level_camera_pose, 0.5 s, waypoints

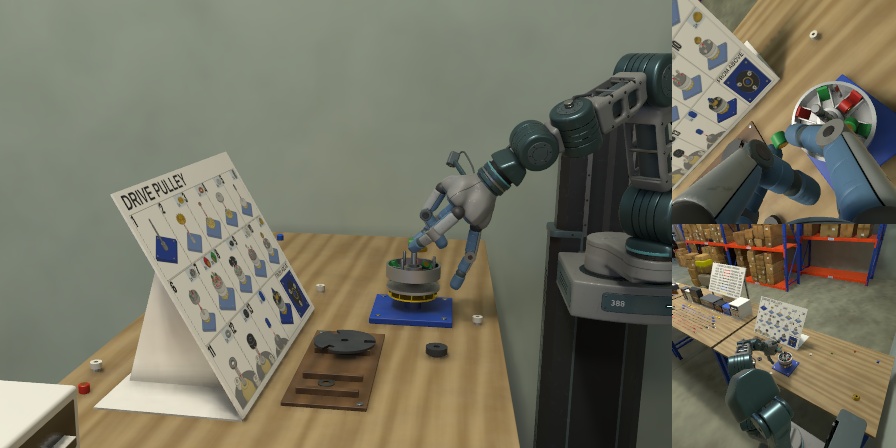R 152 322 1382, -71 69 16, 68 73 -12, 53, tips 0 29 121, 15 0 159, 0 100 154, -16 0 160. Base. Camera 473, 0 21 98, 100 -1 0
R538580596429569516568573488053t500500500i500500500m500500500r500500500 B500500500

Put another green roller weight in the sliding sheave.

R539586595430568523570572502053i494500497r506500498
